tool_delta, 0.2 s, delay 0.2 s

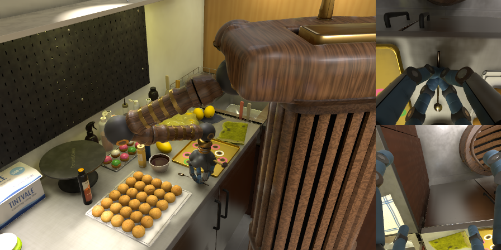R 701 805 1393, 0 100 0, -100 0 -9, 195, tips 0 -110 179, 109 0 179, 0 109 179, -109 0 179. L 57 1015 1187, -7 100 3, 26 5 -96, 0, tips 0 9 179, 9 1 179, -1 -10 179, -11 -1 180. Base. Camera 1035, 0 51 86, 100 0 0

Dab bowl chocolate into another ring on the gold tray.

R499501500t500500500i500500500m500500500r500500500 L498499497500500500500t500491495i487499492m501514492r515501491 B500500500
